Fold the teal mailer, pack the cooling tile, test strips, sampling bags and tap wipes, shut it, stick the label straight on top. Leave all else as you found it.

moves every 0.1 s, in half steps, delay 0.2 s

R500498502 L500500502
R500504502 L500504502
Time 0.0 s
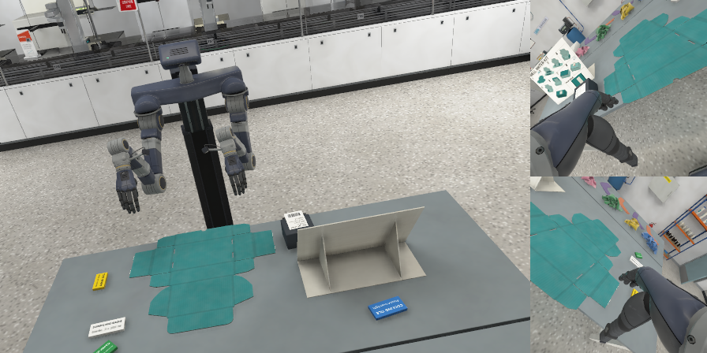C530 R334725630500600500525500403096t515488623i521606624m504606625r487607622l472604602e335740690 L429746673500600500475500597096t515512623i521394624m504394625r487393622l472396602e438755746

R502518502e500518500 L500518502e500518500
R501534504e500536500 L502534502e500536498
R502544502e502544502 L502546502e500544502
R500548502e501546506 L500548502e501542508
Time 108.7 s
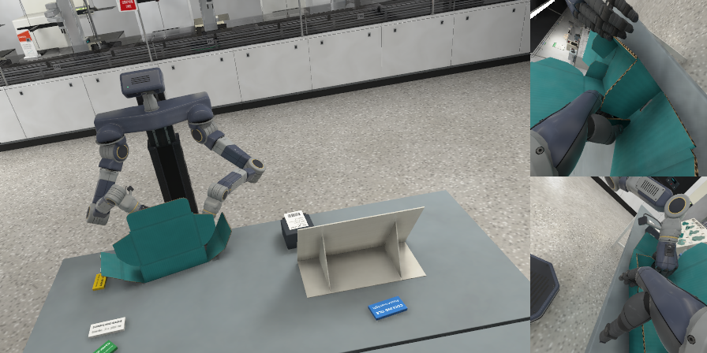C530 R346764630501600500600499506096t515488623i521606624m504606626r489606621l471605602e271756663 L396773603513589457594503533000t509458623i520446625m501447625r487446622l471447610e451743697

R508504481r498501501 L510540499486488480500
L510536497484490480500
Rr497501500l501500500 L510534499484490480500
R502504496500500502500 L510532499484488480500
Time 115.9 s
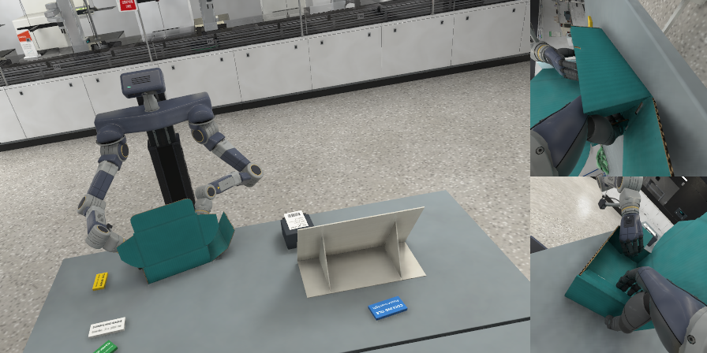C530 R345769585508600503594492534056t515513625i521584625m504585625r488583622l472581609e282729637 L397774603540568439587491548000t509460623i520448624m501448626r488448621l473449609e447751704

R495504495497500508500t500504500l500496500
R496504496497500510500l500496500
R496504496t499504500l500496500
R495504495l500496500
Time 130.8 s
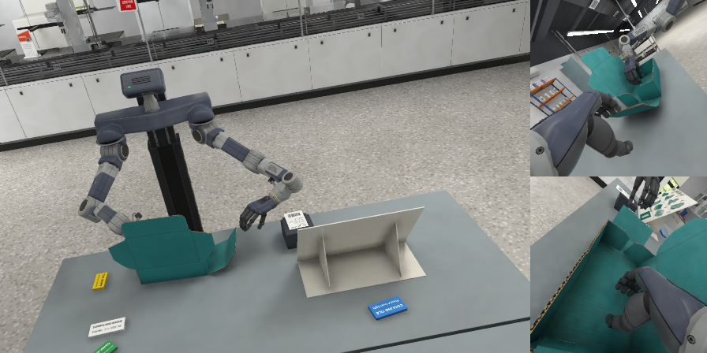C530 R360770585500600500600500491050t515514624i521580625m504579625r488580622l472582609e281733639 L449751602459589480579546540061t515492624i521415625m504416626r488415622l473412609e455724685

R497498506 L498498504
R497494510
hold
hold
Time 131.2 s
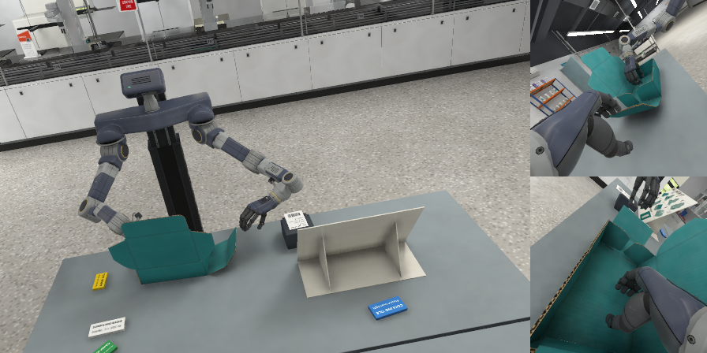C530 R360770586500600500600500491050t515514624i521580625m504579625r488580622l472582609e281733640 L449751602459589480579546540061t515492624i521415625m504416626r488415622l473412609e455724685

R498500502
hold
R500500502
R503514508500504500500 L497500512500498500500
R506532515500508500500 L493500523500494500500
R505542513500508500500 L493502529500494500500
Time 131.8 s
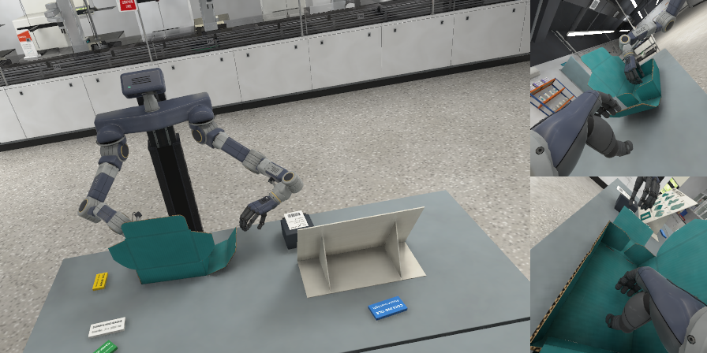C530 R360770586500600500600500490050t515514624i521580625m504579625r488580622l472582609e280734640 L449751602459589480579546540061t515492624i521415625m504416626r488415622l473412609e456725686

R501540506 L493502529498494500500
R497534506500496500500 L493502527500494500500
R495534507502492500500 L491504523502494500500
R492534513502488500500m500501500 L491506521500494500500
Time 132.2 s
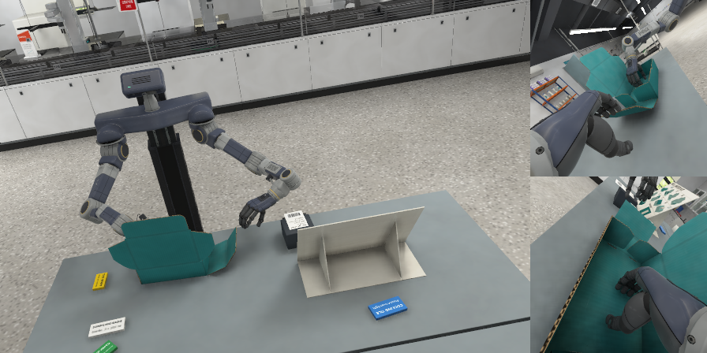C530 R361775588500600499599499486051t514513624i521579625m504579625r488580622l472582609e281737642 L448751608460589477577546544061t515492624i521415625m504416626r488415622l473412609e457733695

R492534519502484500500t501502501 L493504523500496500500
R491534521502482500500t501502501 L493502525500496500500e502518532
R491536521502482500500 L491502523500494500500
R492546517504488500500t504500501m500501501 L494498515
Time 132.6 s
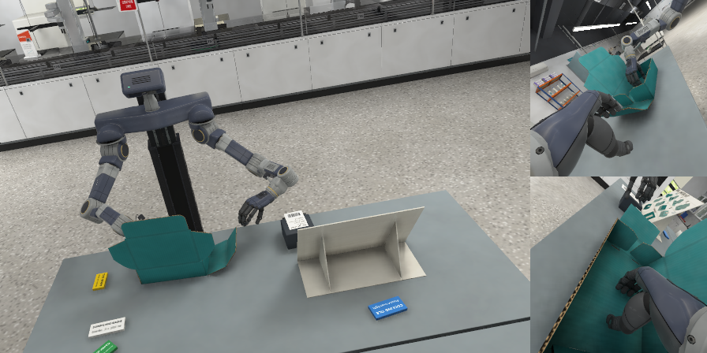C530 R361775590500600499600499495050t513515624i520580625m504579625r488580622l472582609e281737642 L447752614461589476576546547061t515492624i521415625m504416626r488415622l473412609e457739702

R492558513504494500500t506500501i502499501
R493562511t507500502 L498500498
Rt508500502
Rt509500502
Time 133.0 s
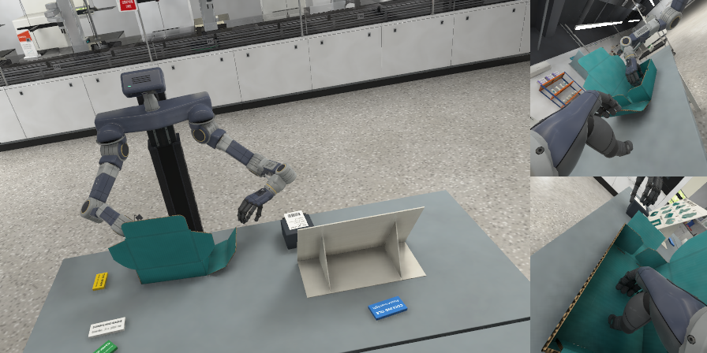C530 R361775591501600497600499501049t510515624i520580625m504579625r488580622l472582609e281737642 L446752617462589475574546549061t515492624i521415625m504416626r488415622l473412609e457740705

Rt510500501
Rt511500501i503499501
Rt512500501
Ri503500501 L499500494
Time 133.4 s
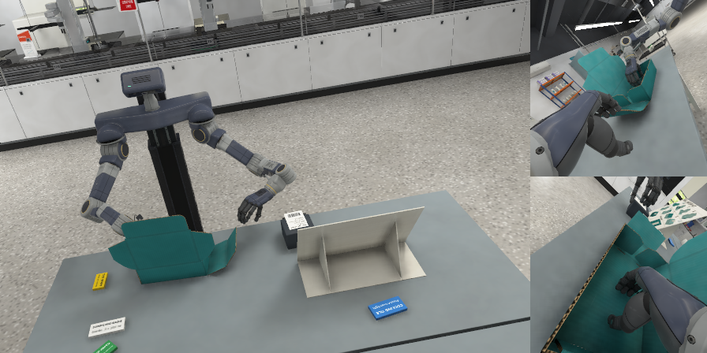C530 R361775591501600497600499501049t511514624i520579625m504579625r488580622l472582609e281737642 L446752617462589475574546549061t515492624i521415625m504416626r488415622l473412609e457740705

Rt512500501 L497500492
Rt513500501
Rt513500501 L496500496
Rt514500501
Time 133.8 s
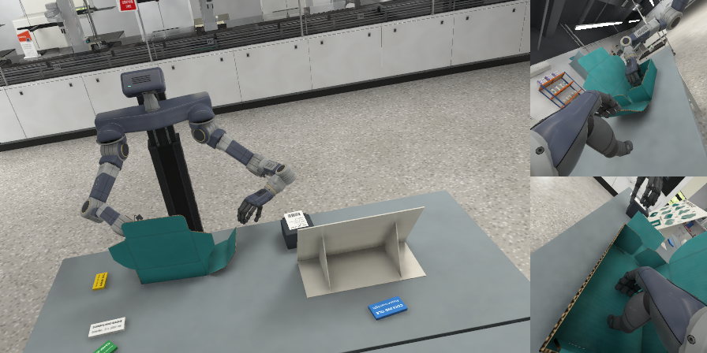C530 R361775590501600497600499502050t512514624i521579626m504579626r488580622l472582609e281737642 L446752616462589475574546549061t515492624i521415625m504416626r488415622l473412609e457740704

Rm500501499
Rt515501501 L499502494
L505510472502506500500
Rt515501501i501501500m500499500 L511520445502512498500
Rt516501501 L510524435500514498500
L507524440500512498500
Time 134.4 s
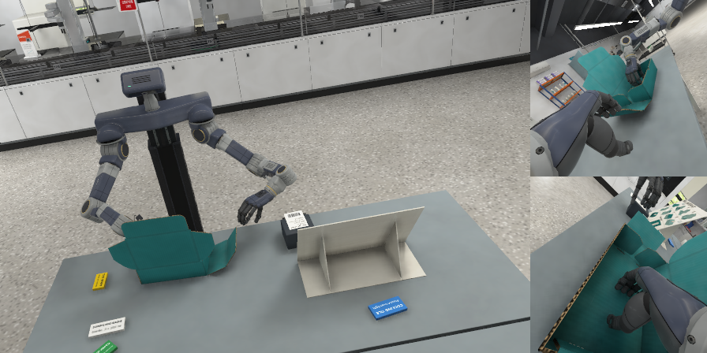C530 R361775590501600497600499502050t513514624i522579626m504580625r488580622l472582609e282737642 L447754612461589477576546547061t515492624i521415625m504416626r488415622l473412609e457735697

Rt517501501 L502528450500508498500
L492544465498502498500
Rt517501501 L483552476496496498500
Rt518501501 L472536485498500500500
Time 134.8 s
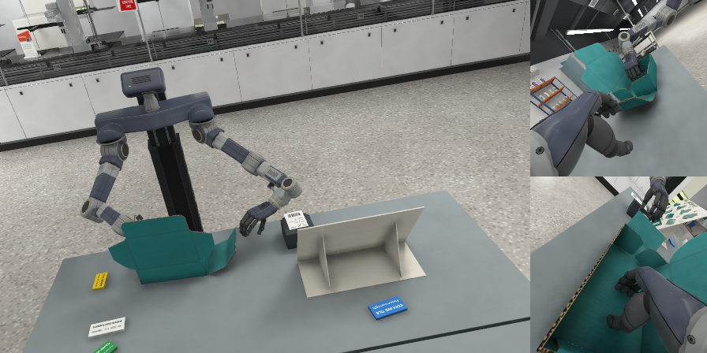C530 R361775590500600497600500502050t513514624i522579625m504579625r488580622l472582609e282736641 L447760601460589480580545540061t515492624i521415625m504416626r488415622l473412609e452726682

Ri500500501 L463512490498508502500
L461492493500510504500
Rt519501500 L459480493499510506500
L457472491499510508500
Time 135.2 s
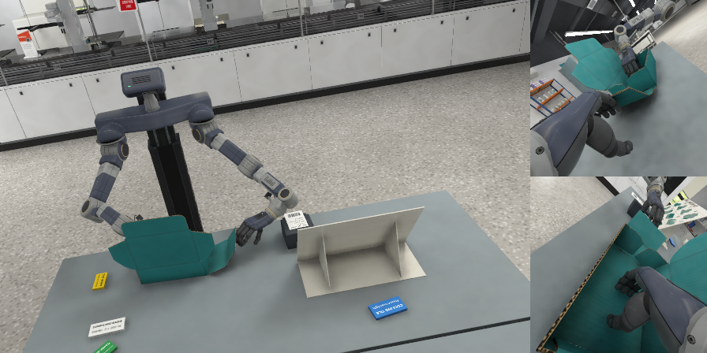C530 R361775590500600497600500502050t513514625i522579625m504579625r488580622l472582609e282736641 L441766598458588479580547537061t515492624i521415625m504416626r488415622l473412609e449728680

Ri500501501 L453468488499510510500
Rt520501500 L447464486497510512500e491498489
L438466483496510516500m500499499e485500488
L424474479494510519500e474508481
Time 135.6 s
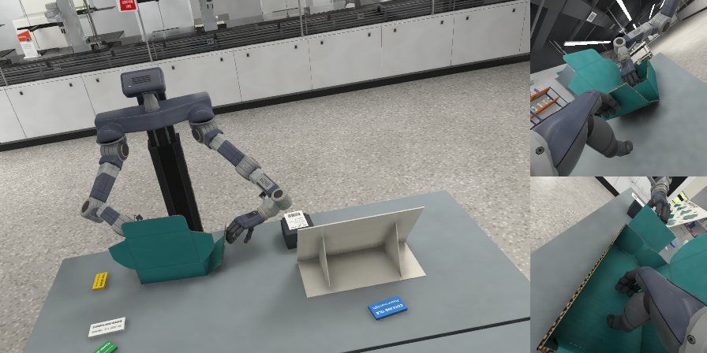C530 R361775590501600497600500503050t513514624i521579625m504579625r488580622l472582609e282737641 L431759596451585481580553530061t515492624i521415625m504416626r488415622l473412609e447728678

Rt521501499 L418484478493512521500e465508476
L428496481494510519500e466510478
Rt522501499i500501500 L439508485494506513500e472514483
Ri500501500 L447518488495504507500i500498500e477514491
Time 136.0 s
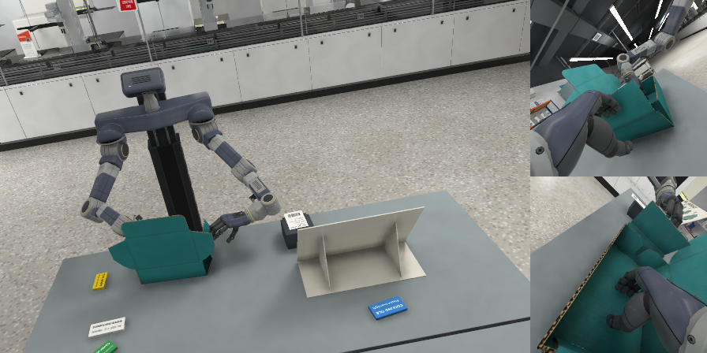C530 R361775590501600497600499503050t514514624i521579626m504579625r488580622l472582609e282737641 L414753592438576482573565521061t515492624i521416625m504415625r488415622l473412609e440730673

L455522489496504502500
L463524490499504494500
Rt519500501 L471520491501504490500
Rt518500501 L485512494501502492500
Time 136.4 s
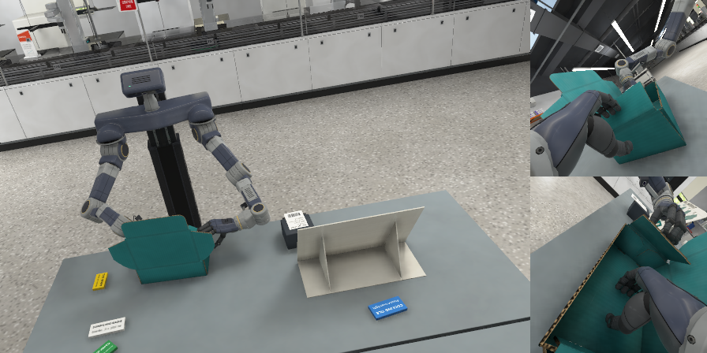C530 R361775590501600497600499503050t517515623i521580625m504579625r488580622l472582609e282737641 L403757590434573482571569516062t515492624i521414625m504415625r488415622l473412609e435732671

Rt517500501 Lm500500501
Rt516500501
Rt515500501 Li501501500m500501501
Rt514500501i500500501 L496506498500502496500
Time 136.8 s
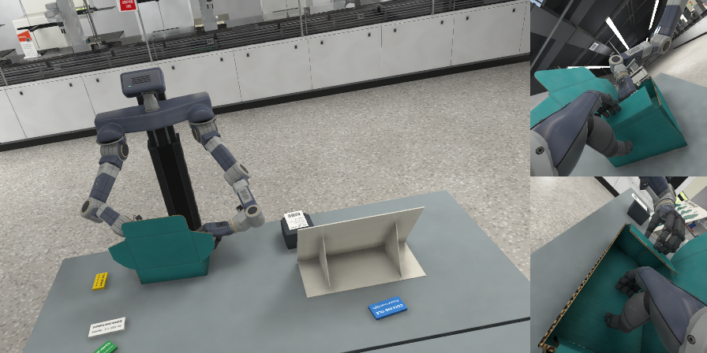C530 R361775590500600498600500503050t518515624i521580625m504579625r488580622l472582609e282736641 L401758590437575483574566515062t515492624i521414625m504414625r488415622l473412609e435732671

L491512495502506484500
Rt513499500i500500501 L487518494505510472500i500501500
Rt512499500i500500501 L489520493506510466500
L493520493506508466500
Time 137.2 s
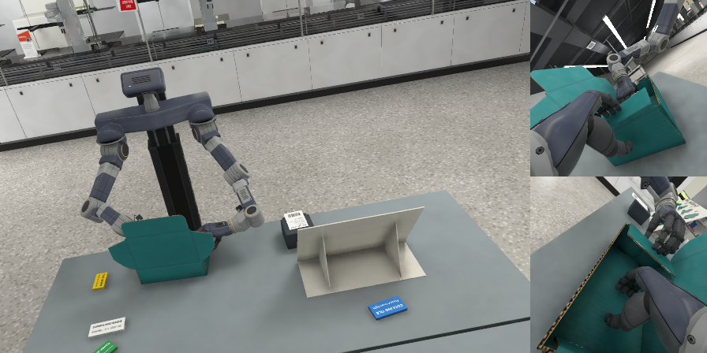C530 R361775590500600498600500503050t517515625i521579625m504579625r488580622l472582609e282736641 L400760589442580486579559513062t515492624i522415625m504415626r488415622l473412609e434729668

Rt511499501 L501522494506506466500
L504524496508506467500i499501500
Rt510499500 L506522497508504467500
Rt510499500 L505522495506504466500
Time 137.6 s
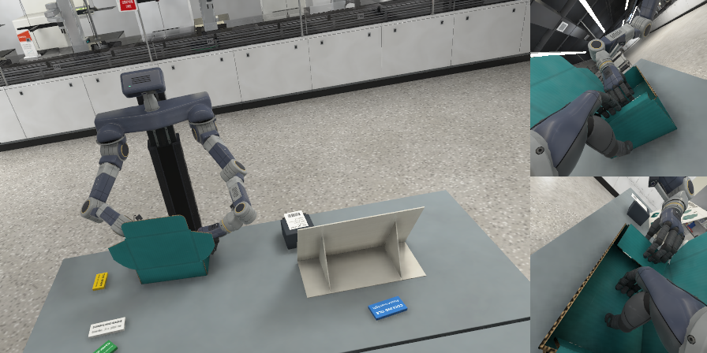C530 R361775591501600498600499503050t517514625i520579626m504579625r488580622l472582609e282736641 L400765589464593492592537510062t515492624i521415625m504415626r488415622l473412609e432723665

Rt509499500i501501500 L503520492506504470500
L503520492505502472500
Rt509499501 L499518492503500472500
Rt508499501i502500500 L499514492503500476500
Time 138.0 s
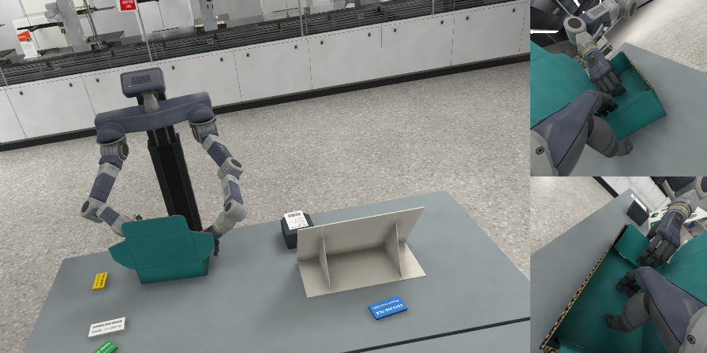C530 R361775591501600498600499502050t516515624i520579626m504579625r488580622l472582609e282737641 L402769588486599498599514508062t515492624i521415625m504415626r488415622l473412609e429720662

Lm499502500
Rt508499502 L502506496500500496500i500501501
Rt507499502i502499501 Lm499502499
Lm500502499
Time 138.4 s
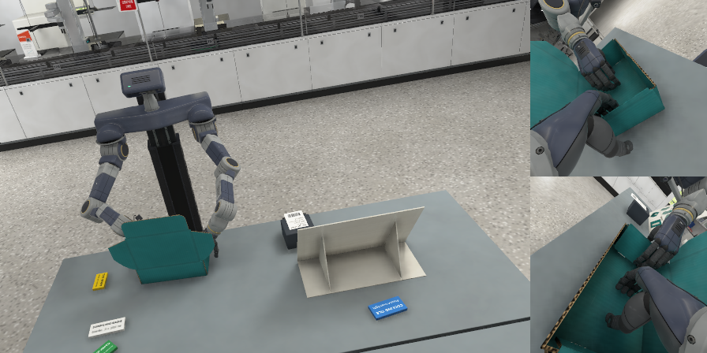C530 R361775591501600498600499502050t516515624i521580625m504579625r488580622l472582609e282737641 L402770588499600499600501508062t515492624i521415625m504414626r488415622l473412609e427719661

Lt501490500i500499500m500499500r500511500l498504500
Rt506498501 Lt503475500r498511501l498517502
Lt503475500i500512499m500512500r495508503l498517502
Ri502499500 Lt502482500i500515500m499509503r495509503l500516500
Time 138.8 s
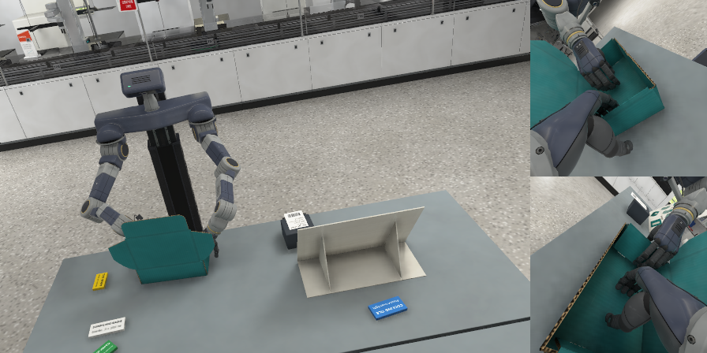C530 R361775591500600498600500502049t516515625i521580625m504579625r488580622l472582609e282736641 L402771588500600499600500507058t515486625i521414626m504414625r487417622l471416610e427719661

Rt505498501 Lm499508503r495509502l501516499
Lm499509503r498512501l502516498
Ri502498501 L508504497t500493498i500505499m499509502r500511499l502516497
Lt500490496m500509502l503515497
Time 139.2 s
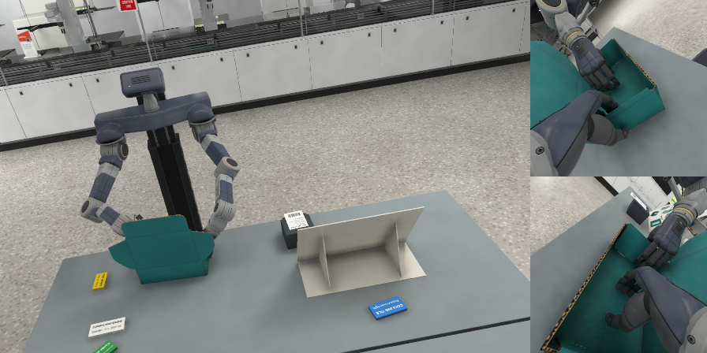C530 R361775591500600498600500502049t516515624i521580625m504579625r488580622l472582609e282736641 L401771588500600499600500507028t518467625i521425626m503423628r481425626l469431611e427719661

Rt505497501 Lt499489496i500504499m501511500l504514497
Lt499487495
Lt500483494r501505500l504512497
Rt504498501 Lt500480492r500506500
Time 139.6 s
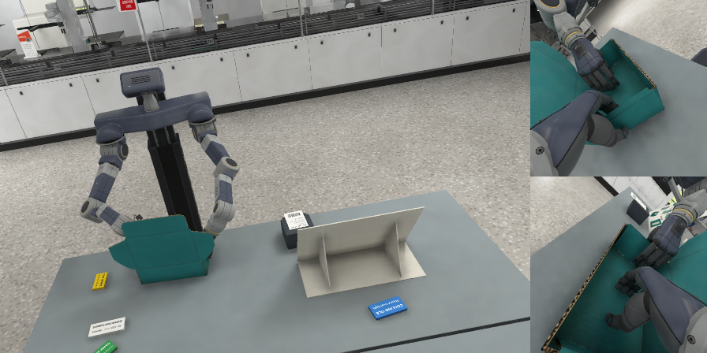C530 R361775591501600498600499502049t516515624i521579626m504579625r488580622l472582609e282737641 L401771588500600499600500506021t517466624i521430625m503431631r481431625l469437611e427718661

Rt504498501
hold
Ri501499500 Lt496500501
hold
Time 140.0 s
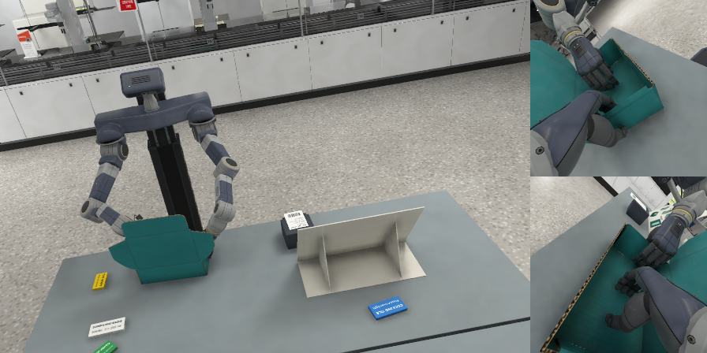C530 R361775591501600498600499502050t516514624i521579626m504579625r488580622l472582609e282737641 L402771588501600500600499506016t517463623i521431625m503432631r480433626l468438611e427718661

Li500508501m501500498r505501498l504505498
Rt504498501 Lt498497500i501508501m501509496r507510496l508512496
Lt499497500i501510500r505509497l508512496
Li500513497m500508497r503508498l508512495
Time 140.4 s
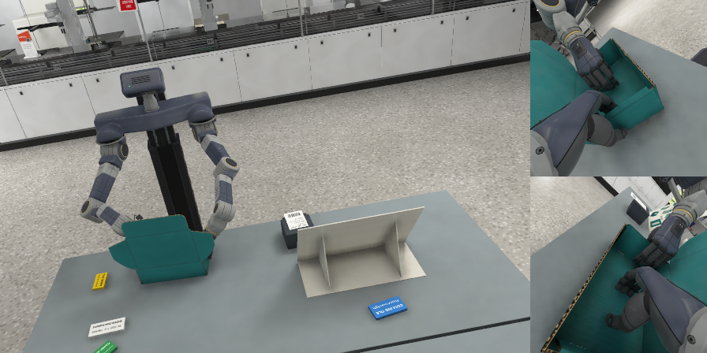C530 R361775591500600498600500502050t515515624i521579625m504579625r488580622l472582609e282737641 L401771588501600500600499506018t514466625i521434626m503433630r483434625l470438610e427718661

Ri501499501 Lt501496499i500515495m500504498r501504499l507513495
Rt503498501 Lt501494499i499516494m500502499r501502499
Lt501493499i498517493l503510496
hold
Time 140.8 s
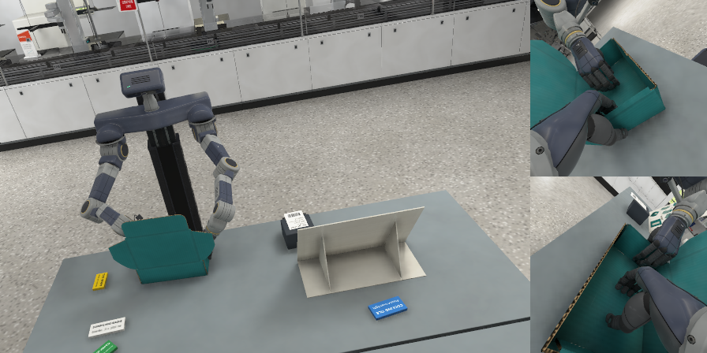C530 R361775591501600498600499502049t515515624i521579625m504579625r488580622l472582609e282737641 L401771588500600499600500506013t515468626i523441626m503439627r486439624l475443609e426719661

Lr501502499
Lr502504498
Lr502505497
Lr502505497
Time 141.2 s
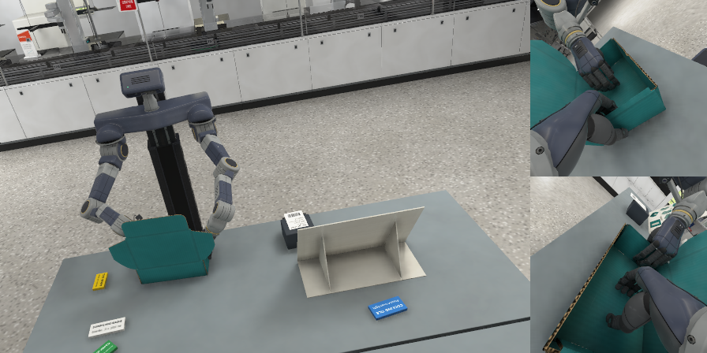C530 R361775591501600498600499502049t515515624i521580626m504579625r488580622l472582609e282737642 L401771588501600499600500506013t515468626i522442625m503439627r487440623l474444608e426719661

Lr502505498
Lt503479493m500501500l504509496
Lt505469486m500501499
Ri501498500 Lr500504498
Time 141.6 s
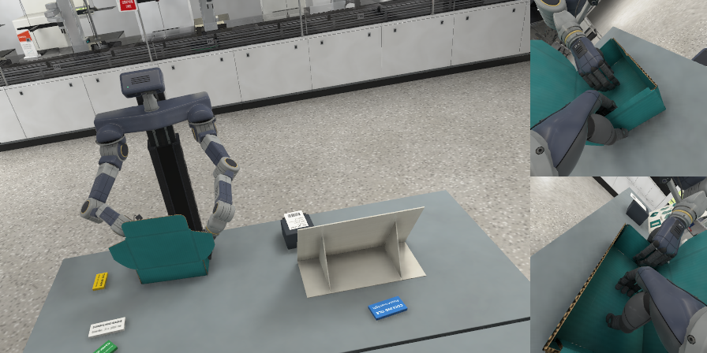C530 R361775591501600498600499502049t515515624i521580626m504579625r488580622l472582609e282737641 L401771588501600499600499506012t515468626i522443625m504440627r490442621l474445608e426719661

Lt505473488r500505498l504510496
Lt504477490i499515494
Rt503499502 Ll504511495
Rt503500502
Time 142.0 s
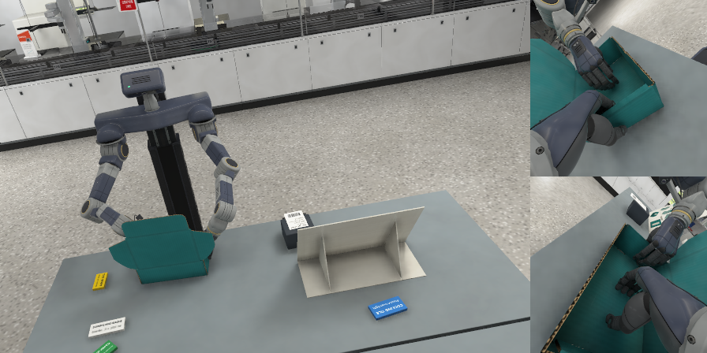C530 R361775591501600498600499502050t515514624i521579625m504579625r488580622l472582609e282737641 L402772588501600499600499506005t516462624i523443625m504441626r490442621l475444608e427719661

hold
Ri502499501
hold
Ri501500501
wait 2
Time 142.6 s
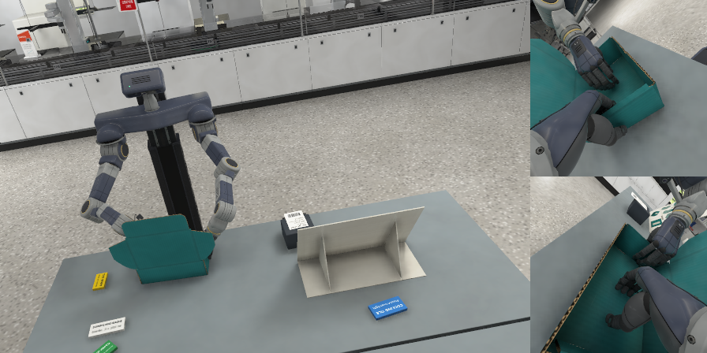C530 R361775591500600498600500502049t515514625i521579626m504579625r488580622l472582609e282737641 L402772588501600499600499506005t516463624i523444625m504441626r490443621l475444608e427719661

R489534511t501504500i500494500m500496500r500495500l500493500e491512509 L500496496
R489502511t500504500i500495500e486500502
R492458513502506496500t501505500i501495500m500496501r500494499l500493500 L500496498
R496412516497514494500t500505499i500494499m500496500r500494499l500494500
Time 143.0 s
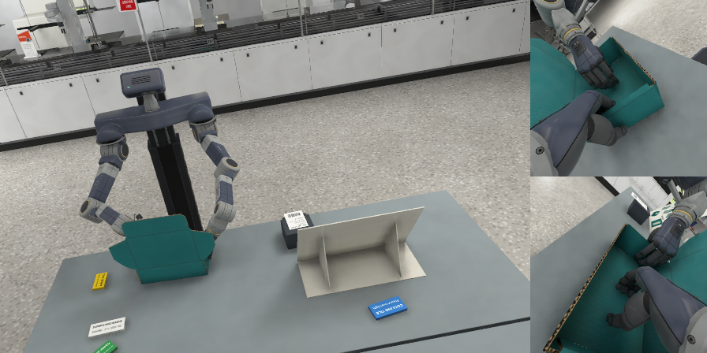C530 R360774592499600500600501502044t515518625i521578626m504576625r488576622l472576609e280736641 L402772587501600500600499506005t517463624i523444625m504441626r490443621l476445608e427719661

R498396518495516493500t500505499i500494499m500495500r500495500l500494500 Lr500502499l501504498
R504406519497518494500t500505500i500495500m500495500r500496500l501494500e485472490 Li497516493
R516436516497524494500i500496500m500495500r500496500l501495500 Lr500502499
R531466514495532489500t500503500i500496500m500495500r500495500l500495500 Lt500478490r501504498
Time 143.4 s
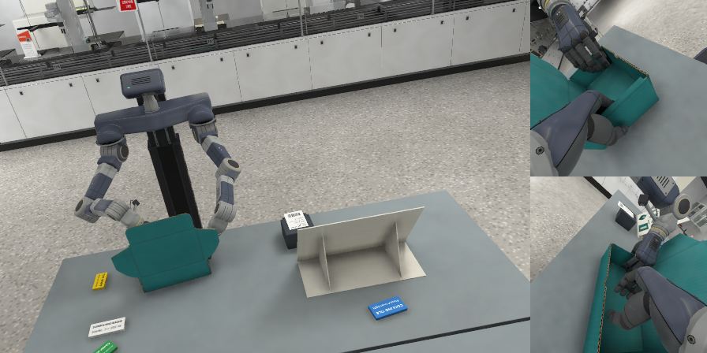C530 R360754595504600497599496490032t515524624i521570625m504571625r488570622l472569609e275732640 L402771587500600499600500508006t518462624i523443625m504441626r490447620l477451605e428719662

R539484515493534487500t500505500i500495500m500495500r500495500l500496500 Lr501505497
R542490517493534489500t500505500m500495500r500495500l500496500 Lt500478491r501505496l502502499
R544490519493534489500t500505500i500496500m500495500r500495500l500496500
R542490519493536489500t500505500i500495500m500495500r500495500l500496500 L500500504
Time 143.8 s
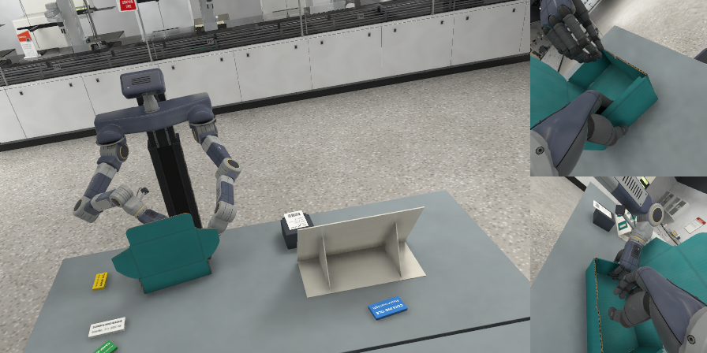C530 R368749597510599491593487465021t515529625i521565625m504565625r488564621l472563609e275734641 L402772587500600499600500508006t518462624i522443625m504440626r491448618l477451605e428719662

R542492519493536489500t500505500m500495500r500495500l500496500
R542492517493534489500t500505500i500495500m500495500r500495500l500496500
R544492517493534487500t500505500i500495500m500495500r500495500l500496500
R544494517493536487500t500505500i500495500m500495500r500495500l500496500
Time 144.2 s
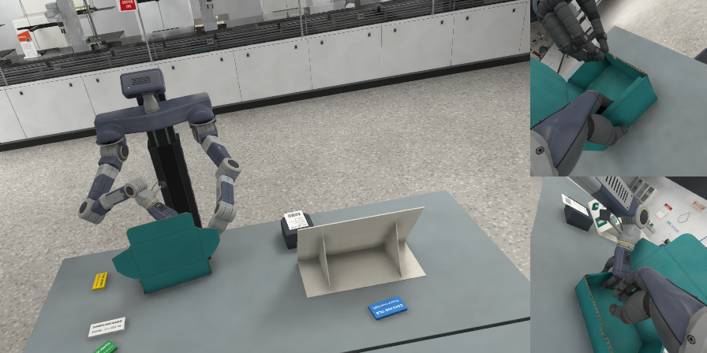C530 R378747600515597482579477443009t515534625i521560625m504558625r488558622l472558609e281737642 L402772587500600499600500508006t518462624i522443625m504440626r492448618l478451605e428719662

R550502516493536489500t499505500i500495500m500495500r500495500l500496500e555508498
R557514515493536489500t499505500i500495500m500495500e563508499
R563524511493536489500t500502500i500498500m500499500
R561528509493532491500t502517493i499491496m500495497
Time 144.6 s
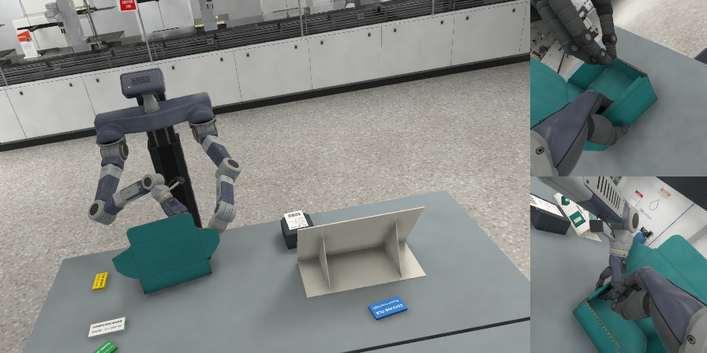C530 R389747603518595473558468425000t515540625i521554626m504552626r488552622l472553609e293740642 L402772587500600499600500508006t518462624i522443625m504440626r492448618l478451605e428719662

R538518506495520493500t504532484i499483492m500491495
Rt506540475i498477488m501488494
R498498500t507537477 L498498504500500500500
hold
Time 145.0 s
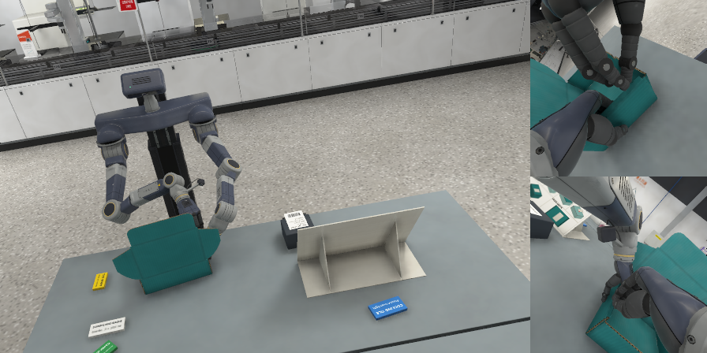C530 R398751604518593467544463418000t513546623i517554625m504550624r488551622l472553609e303742643 L402772587500600499600500508006t518462624i522443625m504440626r492448618l478452605e428719662

hold
R500500502
hold
hold
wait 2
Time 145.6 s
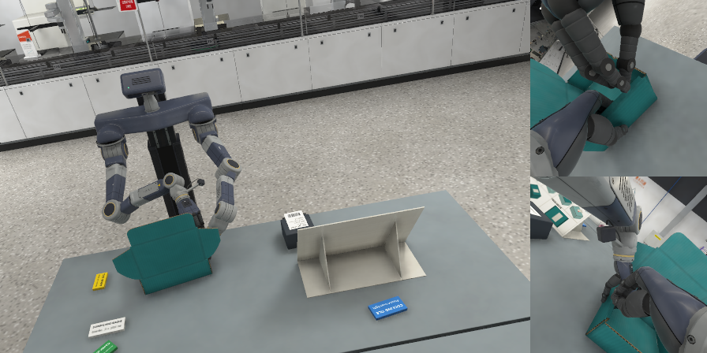C530 R398751604518593467544463418000t515548622i522553626m506550625r488551622l472553609e303742643 L402772587500600500600500508006t518462624i522443625m504440626r492449617l478452605e428719662

R490504503
R479508504
R480512502
R488516499
R494518499
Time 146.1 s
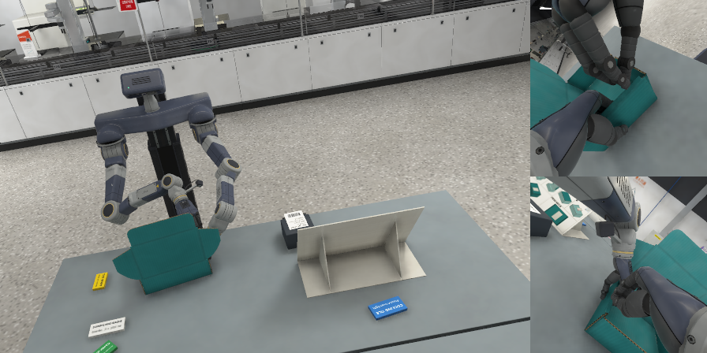C530 R395753604518593467544463418000t515548622i522553626m506550625r488551622l472553609e301744644 L402772587500600500600500508006t518462624i522443625m504440626r492449617l478452605e428719662

R498522502
R498526502 L498502502
R496536504e491510507 L498502502
R496550502i497476488e491512509 L498504502
